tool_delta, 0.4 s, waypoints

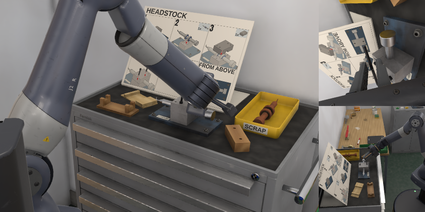R 121 425 999, 12 45 89, -22 88 -41, 18. Base. Camera 526, 1 42 91, 100 -2 0

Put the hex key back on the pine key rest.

R501500500500500500482
